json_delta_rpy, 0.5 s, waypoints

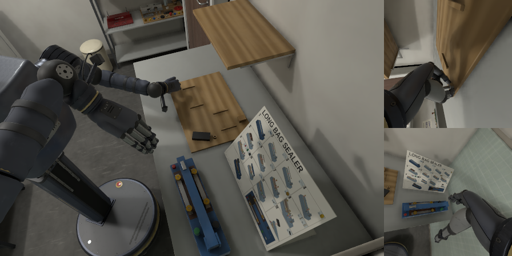R 440 29 439, 0 0 -100, 100 0 0, 96, tips 15 -12 123, 21 106 124, 4 106 125, -13 107 122, -28 104 102. L 267 613 23, -43 57 -70, -80 -61 -1, 6, tips 15 -31 124, 16 -60 126, 7 -44 70, -10 -40 61, -21 -39 56. Camera 728 -245 931, -24 55 -80, 95 30 -8

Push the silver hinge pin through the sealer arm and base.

{"right": {"position": {"x": 0.0, "y": 0.5, "z": 0.0}, "rotation": {"roll": 0.0, "pitch": 0.0, "yaw": 0.2}}, "left": {"position": {"x": -1.7, "y": 0.6, "z": 9.4}, "rotation": {"roll": -4.9, "pitch": -3.2, "yaw": 0.6}, "grip": 0.00, "thumb": {"thumb_x": 2.1, "thumb_y": -16.9, "thumb_z": -5.1}, "index": {"index_x": 3.0, "index_y": 17.9, "index_z": -6.2}, "middle": {"middle_x": 0.1, "middle_y": -0.1, "middle_z": -5.3}, "ring": {"ring_x": 0.0, "ring_y": -0.5, "ring_z": -3.3}, "little": {"little_x": 0.2, "little_y": -0.5, "little_z": -2.9}}}
